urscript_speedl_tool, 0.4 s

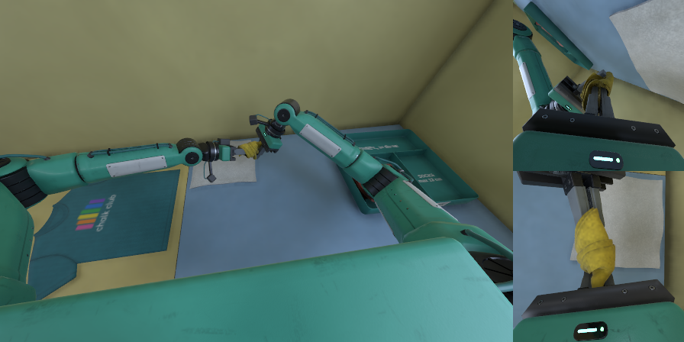R -2 498 471, -48 87 -6, -35 -13 93, 10. L -35 465 456, 84 38 39, -54 49 69, 4. Base. Head -8 52. Camera 586, 0 79 61, 100 0 0

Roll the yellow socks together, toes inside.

speedl(in_tool([0.000, 0.000, 0.000, 0.00, 0.00, 0.00]), a=5) # right
rq_move(177) # right
speedl(in_tool([-0.001, 0.000, 0.023, 0.00, -0.01, -0.29]), a=5) # left
rq_move(255) # left
set_base([0.000, 0.000, 0.000])
set_head([0.00, 0.00])
